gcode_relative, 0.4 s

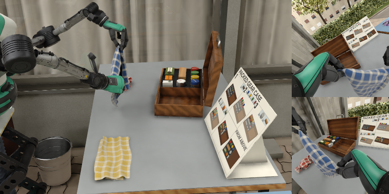R 542 87 1021, -10 72 -68, 99 15 1, 0, tips 14 37 125, 23 48 125, 7 48 126, -10 43 56, -22 42 51. L 578 262 1140, 17 -17 -97, -97 12 -19, 0, tips 14 -39 125, 25 -48 125, 6 -49 125, -10 -43 56, -22 -42 51. Base. Camera 621 -1340 1702, 4 89 -46, 100 -6 -3

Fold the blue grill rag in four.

T1 G91 G1 X14.5 Y-17.8 Z22.2 A-9.4 B-2.8 C-2.4 S0.0
T2 G91 G1 X8.0 Y2.4 Z-13.2 A0.5 B1.0 C6.2 S0.6
